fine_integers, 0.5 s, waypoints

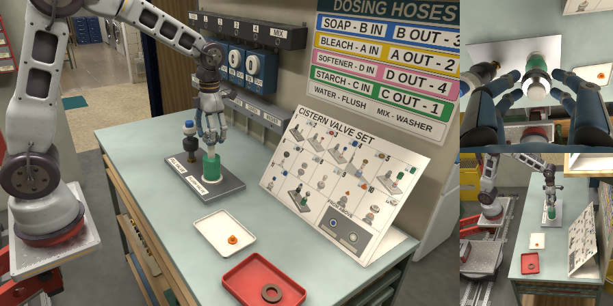R 777 -55 187, 0 0 -100, -6 -100 0, 50, tips 18 -33 147, 18 33 147, -18 33 147, -18 -32 146. Camera 350 -830 621, 47 73 -49, 84 -54 0
77702,-5493,18692,31358,-985,-70,4972,1806,-3280,14664,1842,3292,14678,-1842,3251,14682,-1842,-3237,14642

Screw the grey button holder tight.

77702,-5523,18702,26866,16228,-68,4215,1826,-2827,14666,1842,2803,14679,-1842,2776,14683,-1842,-2794,14643
